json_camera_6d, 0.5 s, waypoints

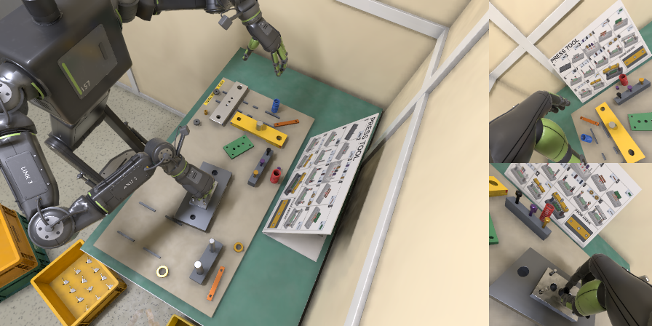R -132 85 961, -7 47 88, 93 34 -11, 1, tips 15 35 125, 16 59 126, 7 45 64, -10 42 58, -22 42 52. L 55 -304 933, -7 46 88, -89 -43 16, 96, tips 15 12 123, 21 -106 124, 4 -106 125, -13 -107 122, -28 -104 102. Base. Camera 972, 7 -46 -88
{"right": {"position": [-0.132, 0.085, 0.961], "rotation": [0.354, -0.815, 0.458, 0.933, 0.344, -0.109], "gripper": 0.001, "thumb": [0.015, 0.035, 0.125], "index": [0.016, 0.059, 0.126], "middle": [0.007, 0.045, 0.064], "ring": [-0.010, 0.042, 0.058], "little": [-0.022, 0.042, 0.052]}, "left": {"position": [0.055, -0.304, 0.933], "rotation": [-0.454, 0.774, -0.442, -0.889, -0.430, 0.159], "gripper": 0.096, "thumb": [0.015, 0.012, 0.123], "index": [0.021, -0.106, 0.124], "middle": [0.004, -0.106, 0.125], "ring": [-0.013, -0.107, 0.122], "little": [-0.028, -0.104, 0.102]}, "base": [0.000, 0.000, 0.000]}

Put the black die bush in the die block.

{"right": {"position": [-0.132, 0.088, 0.967], "rotation": [0.354, -0.815, 0.458, 0.933, 0.344, -0.109], "gripper": 0.001, "thumb": [0.016, 0.043, 0.123], "index": [0.017, 0.051, 0.124], "middle": [0.007, 0.045, 0.064], "ring": [-0.010, 0.042, 0.058], "little": [-0.021, 0.042, 0.052]}, "left": {"position": [0.055, -0.304, 0.933], "rotation": [-0.453, 0.774, -0.442, -0.889, -0.430, 0.158], "gripper": 0.096, "thumb": [0.015, 0.012, 0.123], "index": [0.021, -0.106, 0.124], "middle": [0.004, -0.106, 0.125], "ring": [-0.013, -0.107, 0.122], "little": [-0.028, -0.104, 0.102]}, "base": [0.000, 0.000, 0.000]}
